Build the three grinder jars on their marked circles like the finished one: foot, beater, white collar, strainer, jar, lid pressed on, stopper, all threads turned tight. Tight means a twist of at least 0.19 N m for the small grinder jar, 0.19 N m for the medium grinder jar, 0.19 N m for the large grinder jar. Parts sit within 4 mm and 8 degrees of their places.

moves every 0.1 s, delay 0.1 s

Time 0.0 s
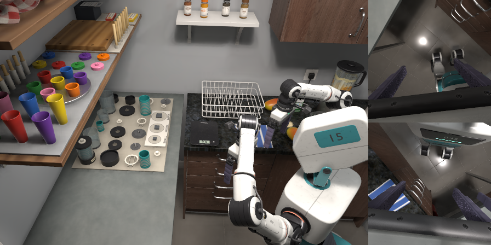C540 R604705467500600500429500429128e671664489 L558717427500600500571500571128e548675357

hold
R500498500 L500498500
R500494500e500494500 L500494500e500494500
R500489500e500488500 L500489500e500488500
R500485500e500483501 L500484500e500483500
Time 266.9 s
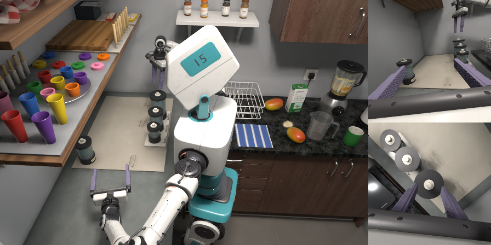C540 R460711590488599493439498579072e537675590 L421731444480500598598500520128e471688328

R500487500500500499540
R500496500500500500527
R500500500500500500500
R500500500
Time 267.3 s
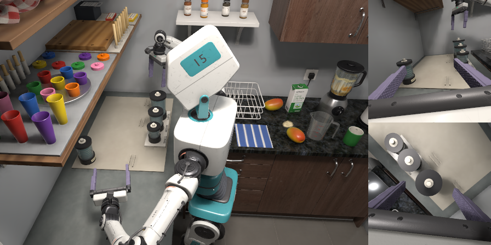C540 R460706590488599493439499579128e535672590 L421731444480500598598500520128e471688328

hold
hold
hold
hold
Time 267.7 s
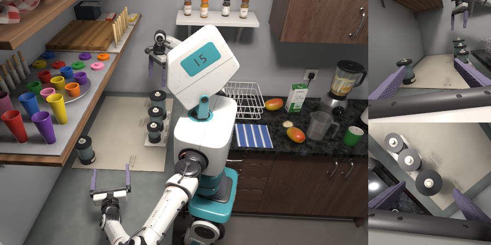C540 R460706590489599493439499579128e534672590 L421731444480500598598500520128e471688328

hold
hold
hold
hold
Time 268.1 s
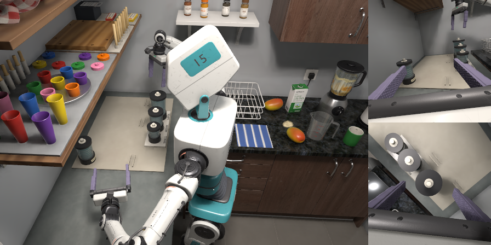C540 R460706590489599493439499579128e534672590 L421731444480500598598500520128e471688328

hold
hold
hold
hold
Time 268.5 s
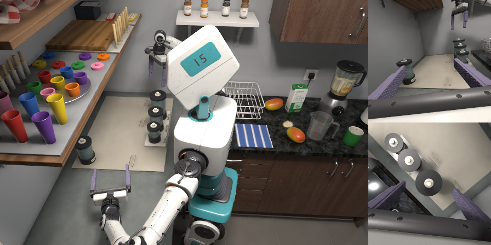C540 R460706590489599493439499579128e534672590 L421731444480500598598500520128e471688328

done
